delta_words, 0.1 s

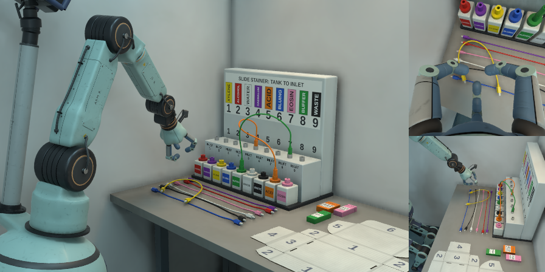R -86 446 1803, 24 79 56, 49 40 -78, 32, tips 0 -25 133, 21 12 133, -20 12 132. Base. Camera 610, 0 21 98, 100 0 0

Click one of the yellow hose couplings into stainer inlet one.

R right 3 down 16 near 12 tipnear 9 ccw 6 tipleft 2t500499500i500500500m500500500 B500500500
